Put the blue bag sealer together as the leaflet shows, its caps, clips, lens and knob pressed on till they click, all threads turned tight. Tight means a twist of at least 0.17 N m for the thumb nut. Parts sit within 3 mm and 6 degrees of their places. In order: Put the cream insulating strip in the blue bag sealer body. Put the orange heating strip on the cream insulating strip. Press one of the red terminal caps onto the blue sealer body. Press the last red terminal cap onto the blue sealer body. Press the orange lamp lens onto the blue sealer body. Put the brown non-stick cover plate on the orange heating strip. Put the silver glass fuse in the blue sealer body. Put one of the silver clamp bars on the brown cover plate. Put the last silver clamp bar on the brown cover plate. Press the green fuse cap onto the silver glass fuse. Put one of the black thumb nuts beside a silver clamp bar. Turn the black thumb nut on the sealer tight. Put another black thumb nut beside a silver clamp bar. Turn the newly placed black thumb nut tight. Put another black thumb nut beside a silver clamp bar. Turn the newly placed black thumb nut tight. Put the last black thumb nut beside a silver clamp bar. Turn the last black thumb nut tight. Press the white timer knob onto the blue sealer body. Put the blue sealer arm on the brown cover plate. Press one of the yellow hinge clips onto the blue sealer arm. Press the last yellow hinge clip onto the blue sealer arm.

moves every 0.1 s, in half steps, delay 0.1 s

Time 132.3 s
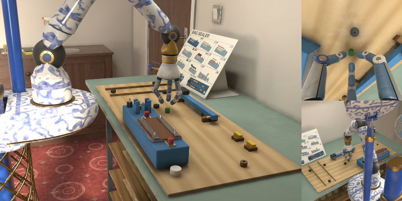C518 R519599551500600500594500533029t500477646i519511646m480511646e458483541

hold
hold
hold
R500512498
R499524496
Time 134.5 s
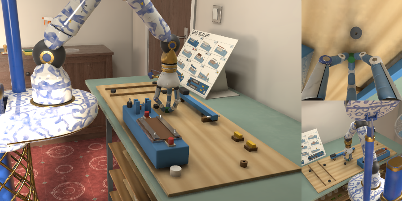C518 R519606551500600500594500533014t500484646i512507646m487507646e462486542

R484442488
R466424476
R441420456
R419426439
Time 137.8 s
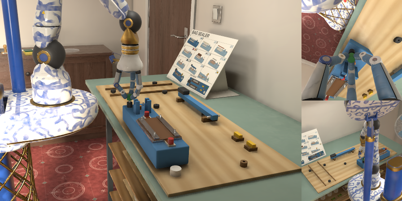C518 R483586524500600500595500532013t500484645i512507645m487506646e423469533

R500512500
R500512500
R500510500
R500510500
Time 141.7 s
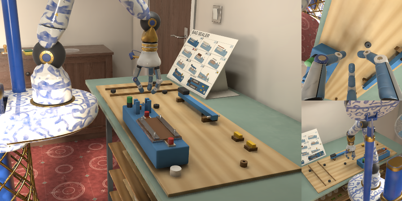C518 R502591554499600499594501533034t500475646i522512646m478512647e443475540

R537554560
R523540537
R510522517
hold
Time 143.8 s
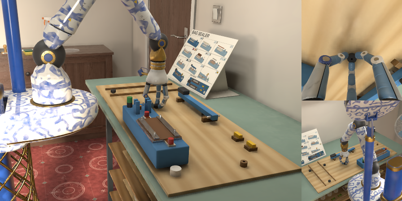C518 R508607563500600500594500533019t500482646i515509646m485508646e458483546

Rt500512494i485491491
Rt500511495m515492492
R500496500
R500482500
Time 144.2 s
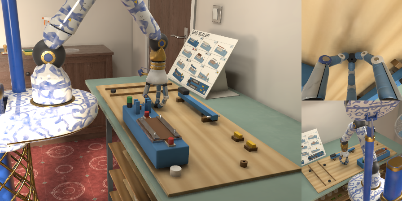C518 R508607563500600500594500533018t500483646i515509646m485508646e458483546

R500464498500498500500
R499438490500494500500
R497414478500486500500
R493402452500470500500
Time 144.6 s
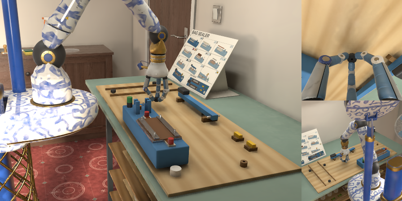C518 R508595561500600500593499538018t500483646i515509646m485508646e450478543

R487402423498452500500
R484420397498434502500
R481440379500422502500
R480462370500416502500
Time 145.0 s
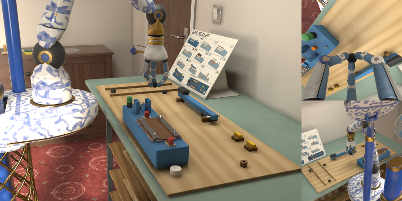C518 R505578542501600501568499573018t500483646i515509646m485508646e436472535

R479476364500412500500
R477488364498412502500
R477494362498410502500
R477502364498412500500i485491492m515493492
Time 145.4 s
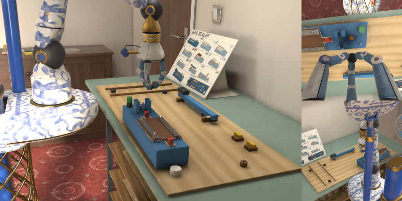C518 R500575514500600501512499599018t500483646i515509646m485508646e432471529

R477510366500414500500
R482524385498426500500
R485538407498440500500
R490542443498462500500
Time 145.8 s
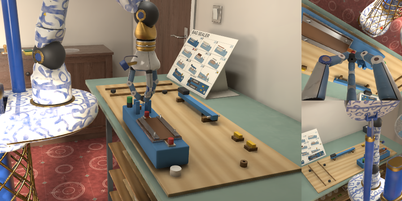C518 R496579490500600501460499592018t500483646i515509646m486508646e435473522

R494538471498482500500
R499524490498494498500
hold
hold
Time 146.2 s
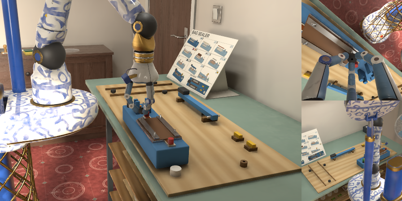C518 R495584486500600500453500588018t500483646i516509646m486508646e438474519

hold
hold
R500508498
R499514496
R499514496
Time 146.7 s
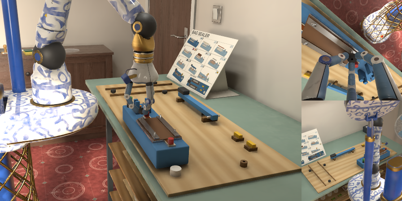C518 R495585486500600500453500588018t500483646i516509646m486508646e439475519

R500510498
R498510498
R500510498
R500506500m515494492
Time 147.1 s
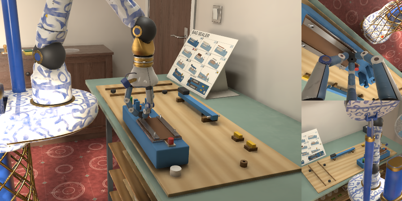C518 R495588486500600500453500588018t500483646i515509646m486508646e440475518

hold
hold
hold
hold
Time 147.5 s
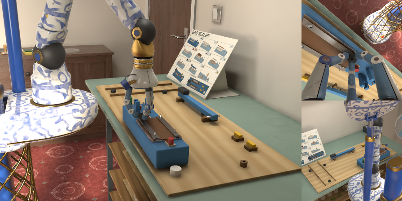C518 R495588486500600500453500588018t500483646i516509646m486508646e440475518

R500504500t500514493i481490489m518492490
R500508500500508500500i480489489m518491490
R500506500500548500500
R500504498500590500500i480489488
R500504498500614500500m519491489
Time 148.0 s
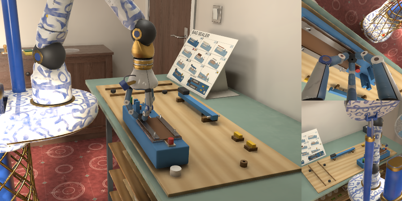C518 R495589486500600500473500596018t500484645i516509646m486509646e441475518

R500504498500620502500
R500504498500622502500
R500504498500622500500
R498504500498622500500
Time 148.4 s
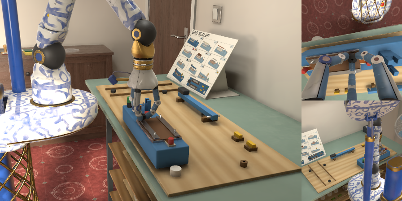C518 R495589485500600500554500584018t500484645i516509646m487509646e443476521

R498502498498622500500
R500504498500620500500m517490490
R500504500500620500500
R500502500500620500500
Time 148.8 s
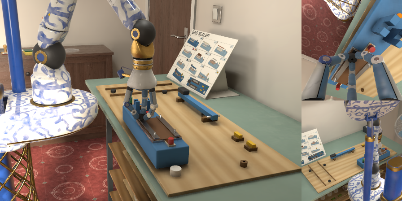C518 R495589485500600500599500513018t500484645i516508646m487509645e444476524

R500502500500620500500
R500504500498622500500
R500504500498622500500
R500502500500620500500
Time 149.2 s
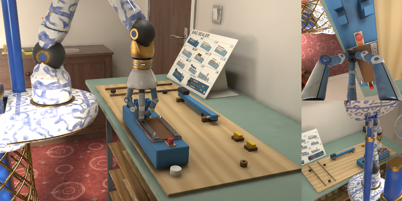C518 R494589486500600500575500434018t500483645i516508646m486508645e446476528

R500502500500622500500
R500504500500622500500
R500504500498622500500
R500502500498620502500
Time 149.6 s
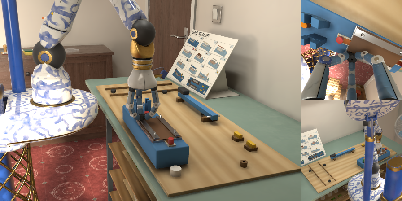C518 R494589486501600500499500400018t500483645i516508646m486508645e449477532

R500502500500620502500
R500504500500622500500t501514493i479491488
R500502498498622500500
R500502498498622500500
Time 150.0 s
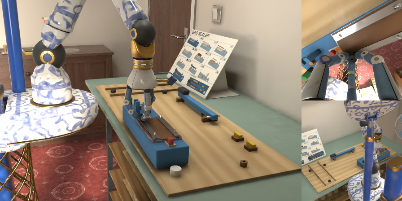C518 R495589486500600500423500436018t500483645i515509646m486508646e452479537

R500504498498622500500
R500502498500620500500
R500502498500614500500e524518527
R500502498500574500500
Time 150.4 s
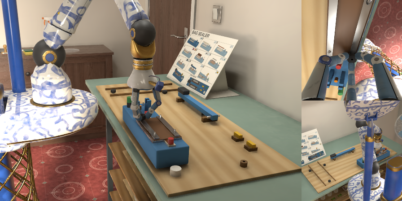C518 R495589486501600500401500515018t500484645i515509645m485508646e457482543

R500502500t501514493i481489489m519492490
hold
hold
Rt500507497i490494495m510496495
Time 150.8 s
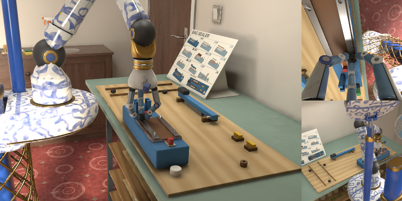C518 R495589486501600500407501537021t500482646i516510646m484508646e458483544

Rt500499500i499500500m500499500
Ri501501500m499500500
Rt500498500i501501500m499501500
Rt500498500i501501500m499501500
Rt500498500i502501500m498501500
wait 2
R500500500500476502500t500498500m498502500
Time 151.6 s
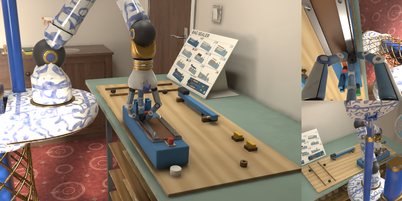C518 R495590486500600500407500537025t500480646i518511646m482509646e458483544

R500500500500430500500i501500500
R500500498500394500500t500498501i502500501
R498498498500382500500t500498501
R500498500500380500500
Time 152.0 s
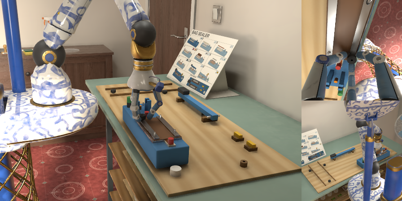C518 R495590486500600500404500473029t500477646i520511647m480511646e454480539

R500498500502382500500
R498498498502380500500
R500500498502380500500
R500500500500380500500
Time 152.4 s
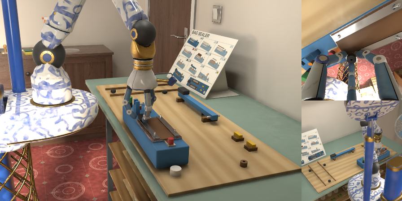C518 R495590486500600500457500410030t500477647i520511647m480511646e450478532

R500500500500382500500
R500498500502382500500
R500498500502380500500
R500498500502380500500
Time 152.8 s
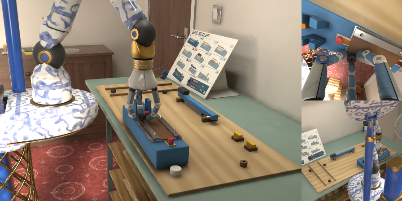C518 R495589486500600500541500409030t500477647i520511647m480511646e447477528

R500500500502382500500
R500500500502382500500
R500500500500380500500
R500498500500380500500
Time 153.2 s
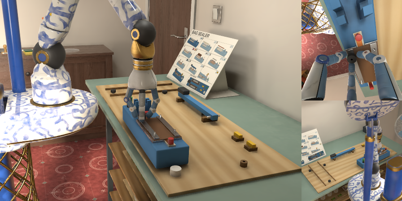C518 R495589486500600500596500471030t500477647i520511647m480511646e444476524

R500498500500380500500
R500498500502380500500
R500500500502382500500
R500500500500382500500
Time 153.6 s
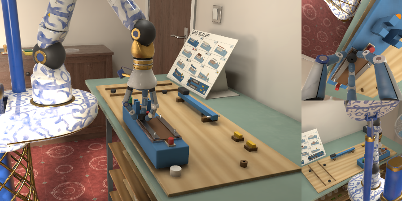C518 R495589486500600500584500554030t500477647i520511647m480511646e442476521

R500500500500382500500
R500498500500382500500
R500498500502380500500
R500498500502380500500t500505500i495497500m504498500
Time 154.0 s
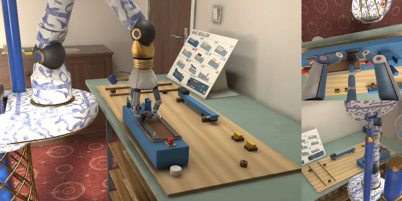C518 R495589486500600500515500599030t500477647i520511647m480511646e441475519

R500500500500380500500
R500500500500406500500t500505500i495497500
R498500500500452500500t500505500i495497499m504498500
Rt500503500i499500499m500501500
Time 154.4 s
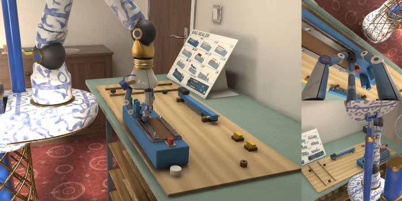C518 R495589486500600500453500588021t500482647i516509647m483509647e440475517

R500500500t500505497i492495496m508496496
Rt500511494i485491491m516492491
Rt500516491i479487487m522489487
R500498500500526500500m521490488
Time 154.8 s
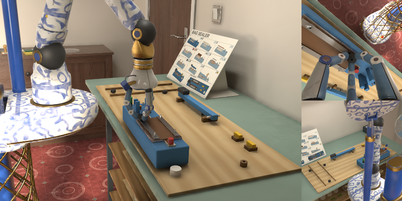C518 R495589486500600500453500588018t500483646i515509646m484508646e440476517

R500498500500572500500t500514493m520491489
R498498500500606500500
R498498500498618500500
R500498500498618500500
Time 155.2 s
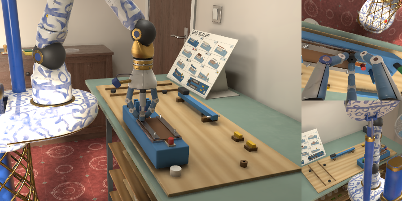C518 R495589486500600500516500599018t500483646i515508646m485508646e441475519

R500498500500618500500
R500498500500620500500
R500498500500620500500
R500498500500620500500
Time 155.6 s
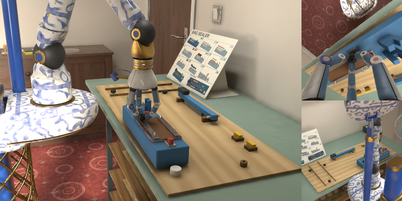C518 R495589486500600500585500553018t500483646i515508646m485508645e442476521

R500498500500620500500
R500498500498618500500i479490488m518490490
R500498500498618500500
R500498500500620500500
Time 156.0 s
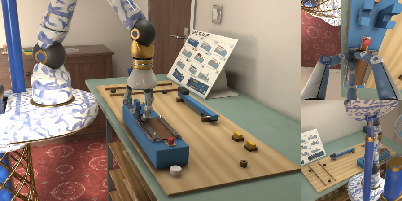C518 R495589486500600500596500470018t500483646i515508646m485508646e444476524

R500498498500620500500
R500498498500618500500
R500498500498618500500
R500498498498620500500
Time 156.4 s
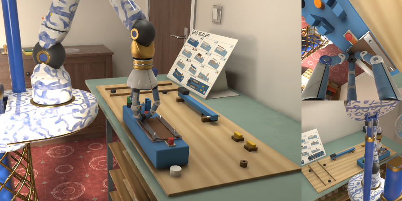C518 R495589486500600500540500408018t500483646i515508646m485508646e446476528

R500498498500620500500
R500498498500620500500
R500498498498618500500e520508528
R500498498498618500500
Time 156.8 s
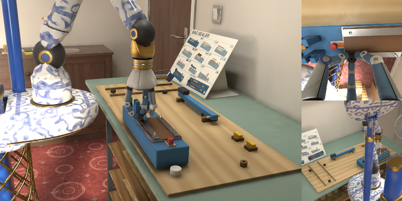C518 R495589486500600500457500410018t500483646i515508646m485507646e449477532

R500498498500620500500
R500498498500620500500
R500498498498620500500
R500498498498618502500
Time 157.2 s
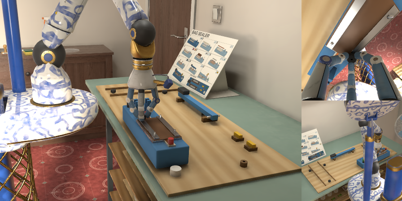C518 R495589486500600500404500474018t500483646i515508646m485507646e453480538

R500498498500620500500t500515492m519492489
R500498498500594500500
R500498498500548500500
hold
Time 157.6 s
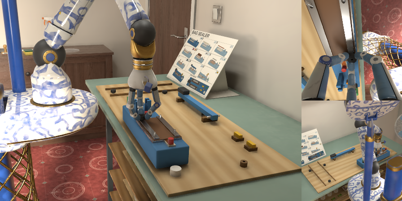C518 R495589486500600500407500537018t500483646i515508646m485508646e457483543

hold
Rt500511495i484492492m515493492
Rt500504499i494497498m505498498
Rt500499500i501500500m499500500
Rt500499500i501500500m499501500
Rt500498499i502501499m499501499
Rt500498499m499501499
Rt500497500i503502500m498501500
Rt500498500m498501500
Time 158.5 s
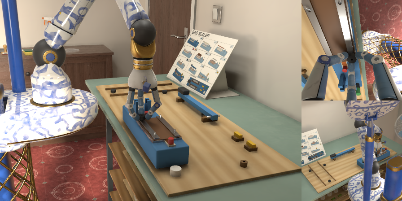C518 R495589485500600500407500537024t500480646i517510646m481510646e457483543

R498500500500492500500i502501500m499501500
R498500500500452500500t500499500i502501500
R500500500500410500500t500499501
R500500500500386500500t500498501
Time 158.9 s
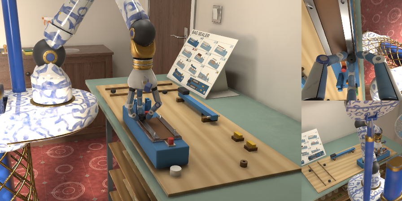C518 R495589486500600500401500515028t500478646i519511646m480511646e455481540

R500500500500380500500m499501500
R500498500500380500500
R500498500500382500500
R500500500502382500500
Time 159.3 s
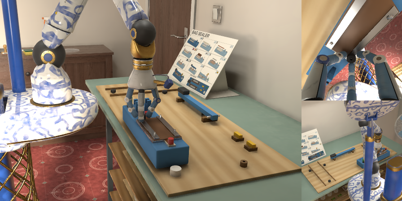C518 R495589485500600500423500436030t500477647i520511647m480512646e451478534

R500500500502380500500
R500500500502382500500
R500498500500380500500
R500500500500380500500
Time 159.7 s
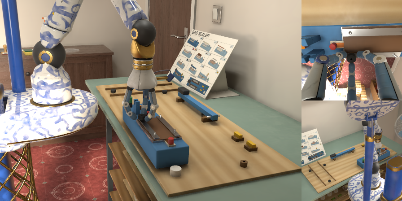C518 R495589486500600500498500400031t500477647i520511647m479512646e447477529

R500500500502380500500
R500500500502382500500
R500498500502382500500
R500500500500380500500
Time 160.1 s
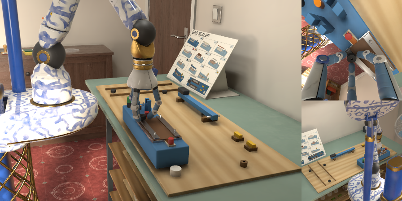C518 R495589485500600500575500433031t500477647i520511647m479512646e445476525

R500500500500380500500
R500500500500380500500
R500498500502382500500
R500500500502382500500
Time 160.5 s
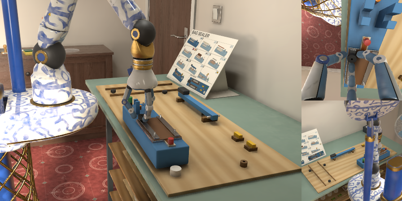C518 R495589486500600500599500513031t500477647i520511647m479512646e443476522

R500500500500380500500
R500500500500380500500
R500498500500380500500
R500500500500380500500
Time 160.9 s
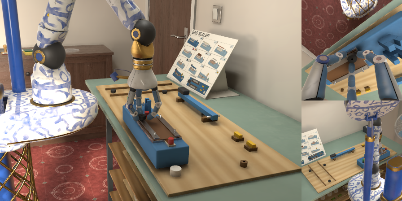C518 R495589485500600500555500584031t500477647i520511647m479512646e441475519

R500500500500380500500t500503500i498499500m502499500
R500500500500380500500t500505500i496498500m504498500
R500500500502390500500t500505500
R498500500502428500500t500505500i496498500m504498500
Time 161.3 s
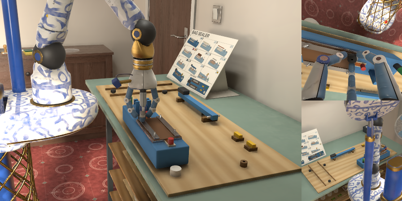C518 R495589485500600500472500596025t500480647i518510647m481511646e440475517

R500500500500472500500t500505500i496498500m504498500
Rt500501500i496497500m500501500
Rt500503498i496498498m504498498
Rt500509495i489493493m511494494
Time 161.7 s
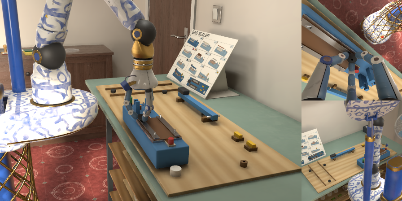C518 R495589485500600500452500588021t500482647i516509647m482510647e440475516

R500500500500508500500t500513494i486491491m516491492
R500498500500548500500m515492493
R500498500500592500500t500511495m514493493
R498498500500616500500t500512495i485492492m514492493
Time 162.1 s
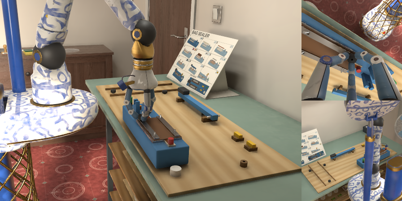C518 R495589485500600500484500599018t500484646i516508646m485509646e440475517

R498498500498618500500t500513493i482491490m515491491
R500498500498620500500t500515493i480490489m517489490
R500498500500618500500t500516492i480490488m518489489
R500498500500620500500t500515492
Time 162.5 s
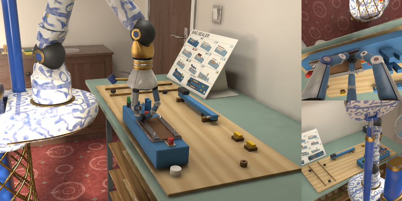C518 R495589485500600500564500577018t500484646i515508646m485509646e442475520

R500498500500620500500i479490488
R502498500500620500500
R502498500500620500500
R502498500500618500500
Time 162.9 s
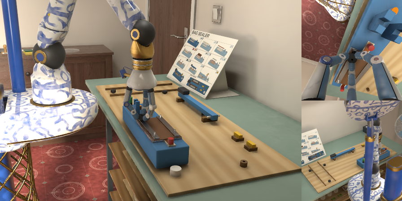C518 R495589486500600500600500502018t500484646i515508646m485508646e444476523

R502498500500618500500
R502498498498618500500
R502498498498620500500
R502498498498620500500
